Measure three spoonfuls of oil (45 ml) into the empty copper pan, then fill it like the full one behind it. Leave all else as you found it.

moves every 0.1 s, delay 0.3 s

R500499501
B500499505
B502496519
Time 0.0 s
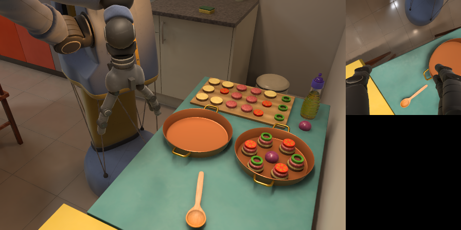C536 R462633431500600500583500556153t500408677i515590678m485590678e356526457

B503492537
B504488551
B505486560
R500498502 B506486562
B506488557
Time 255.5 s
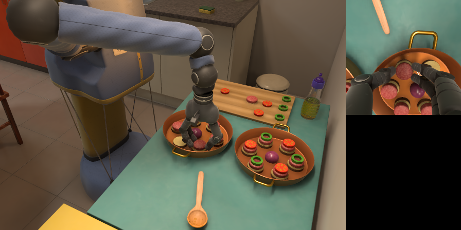C536 R519670445500600500412500548037t500471676i515529678m485530678e417552421

hold
Rt500503499i500498500m500498500
Rt500499500i500499500m500499500
Rt500498500i500502500m500502500
Rt500497500i500503500m500503500
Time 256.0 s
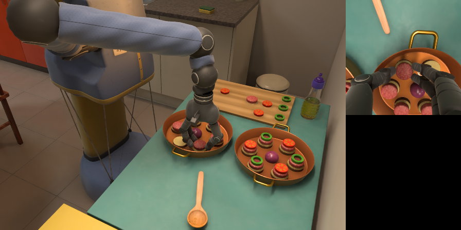C536 R519671445500600500412500548037t500471676i515529678m485530678e417552421

Rt500497500i500504500m500504500
hold
Rt500497500m500501500
hold
hold
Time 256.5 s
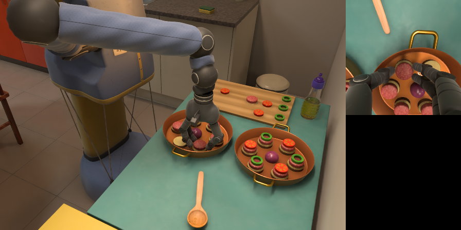C536 R519671445500600500412500548043t500467677i515532678m485533678e417552421

hold
R500492501
R500484501i500501500
R501473503500502500500
R504466508500504500500e500484509
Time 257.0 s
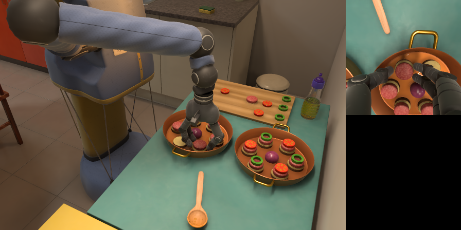C536 R519671445500600500412500548048t500464677i515534678m485534678e417552421

R515468520500506500500
R525477532500507501500
R531487538500507501500
R533492540500507500500e538495515
R533495541500507500500e538486522
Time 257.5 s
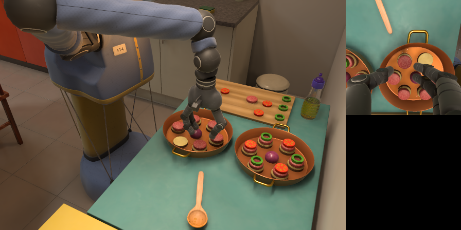C536 R522657449501600500415501553048t500464677i515535678m485534678e418545425

R532495541500507500500e537482527
R532496542500507499500e537490524
R533497541500507499500e537499520
R533498540500507499500e538503519
R532500541500507500500e538505520
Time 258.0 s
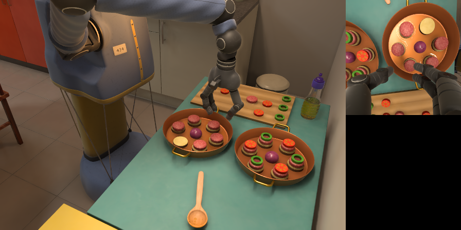C536 R539653470499600500423500564048t500464677i515535678m485534678e439538437

R532500542501507499500e538506521
R532501541500507499500e537507522
R532502541500507499500e538508524
R533504541500507500500e538509525
R533503541500507499500e537510526
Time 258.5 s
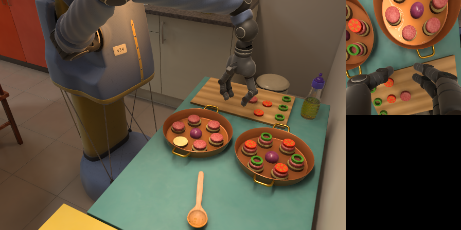C536 R558653493500600500433500574048t500464677i515535678m485534678e460538450

R531504539500507499500e534511526
R524511530501507499500e528514519
R516517521501506499500
R507518510
R502513503
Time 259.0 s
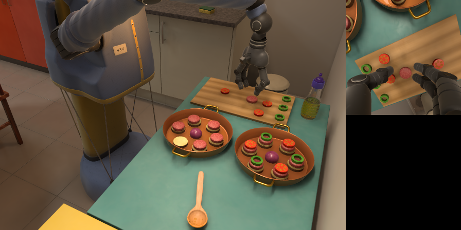C536 R575655514500600499443500582048t500464677i515535678m485534678e481541466

R499506501
hold
hold
hold
R500504501t500497500i500502500m500503500
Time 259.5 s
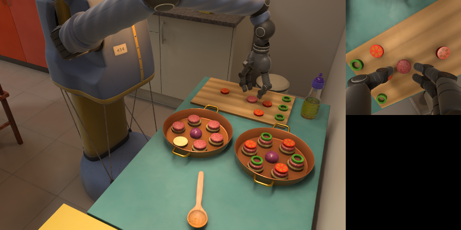C536 R580663519500600500448500585048t500464677i515535678m485534678e487547468

R500510501
R500515502i500502500
R500516502
R500512501
R499507501
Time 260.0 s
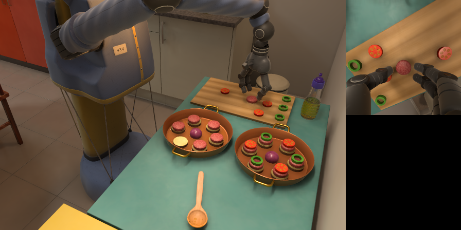C536 R580665519501600500448500585052t500462677i515536678m485536678e487549467

R499503501
hold
hold
Rt500504500i500496500m500496500
Rt500505500i500495500m500495500
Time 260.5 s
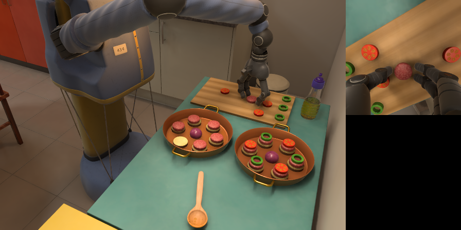C536 R580671520501600500448500585053t500461677i515537678m485537678e489552466

Rt500505500
Rt500505500i500495500m500495500
Rt500505500i500495500m500495500
Rt500505500m500495500
Rt500499500i500496500m500501500
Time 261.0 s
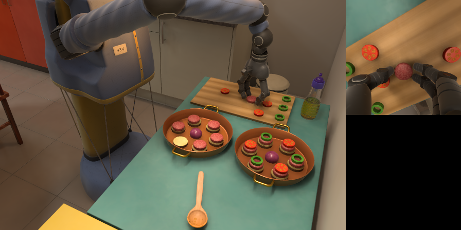C536 R580671520500600500448500585045t500466677i515533678m485533678e489552466

Rt500501500i500499500m500499500
Rt500505498i500498499m500497499
Rt500507498i500497499m500495499
hold
Rm500495499
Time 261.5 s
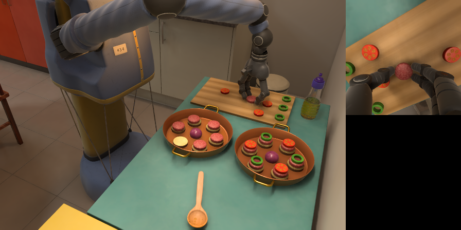C536 R580671520501600500448500585040t500467677i515529678m485531678e489552466

hold
hold
R500493501
R500485501
R498473501
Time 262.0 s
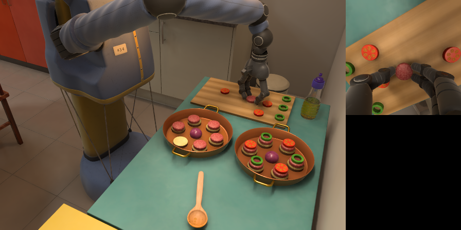C536 R580671520500600501448500585038t500469676i515529678m485531678e489552466

R495465498499499500500e489479505
R484466488499498500500e479478495
R471474478500498501500e470484481
R464484470500498501500e465490472
R462492467500498500500e464494470
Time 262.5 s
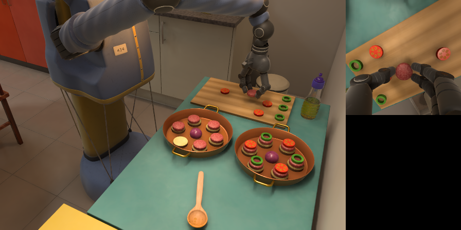C536 R579661519501600500447500585038t500470676i515528678m485530678e485546467

R461496468500498500500e463497469
R460496469500498501500e462498471
R461496468500498501500e462498474
R461497468500498501500e460499475
R460498468499498501500
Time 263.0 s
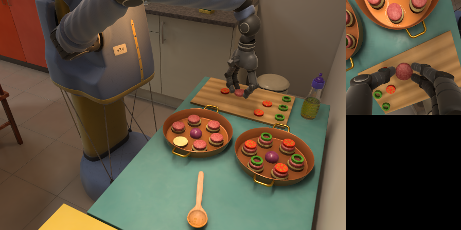C536 R560654503501600500444501583037t500470676i515528678m485530678e465539453

R460498468499497501500
R461499468
R461501468500498501500e458504479
R461502468500498501500e456503481
R461501468500498501500e456506482
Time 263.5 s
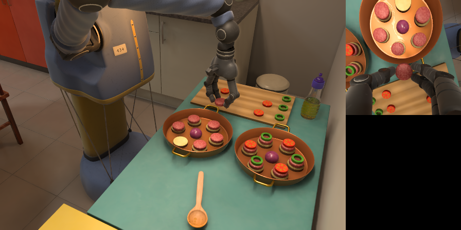C536 R538653485501600500440501580037t500470676i515528678m485530678e442539438

R461502468499498501500e457508483
R461503468499497500500e456510484
R463504470e457511486
R466508473500498501500e464513487
R478517482e480515489
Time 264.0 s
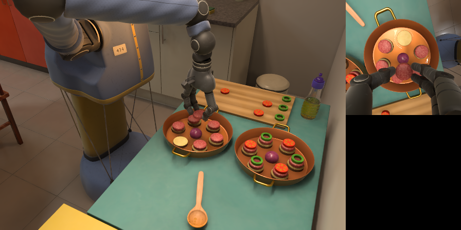C536 R517654466501600500437500578037t500470676i515528678m485530678e417542428

R490525492499499501500e495516490
R497526499e503515492
R499520501e504511494
R500514501
R500510501
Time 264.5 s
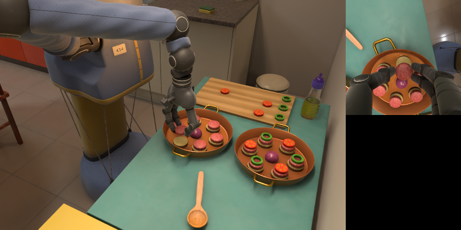C536 R502662454500600500434500575037t500470676i515528678m485530678e402548421

R500505501
hold
hold
Rt500502500i500498500m500498500
Rt500500499i500500501m500499500
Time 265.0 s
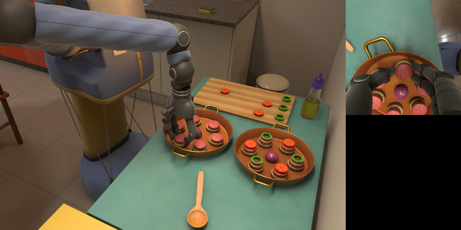C536 R502670453500600500434500575037t500470676i515528678m485530678e404552419

Rt500499500i500502500m500502500
Rt500497500i500503500m500503500
Rt500496500i500504499m500504500
hold
Rt500498500i500503500
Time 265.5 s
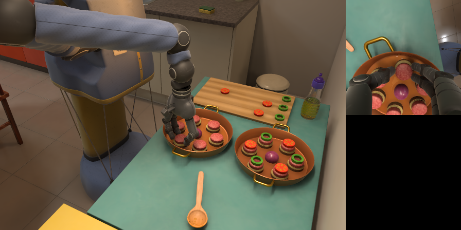C536 R502670453500600500434500575039t500468676i515529678m485531678e404552419

hold
Ri500502501
hold
Rt500499500i500501500
hold
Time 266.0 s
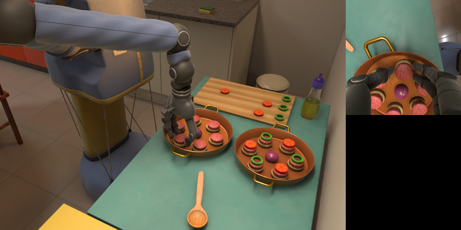C536 R502670453500600500434500575047t500465676i515533678m485535678e404552419

hold
R499495502
R499490502
R500481501
R500474501
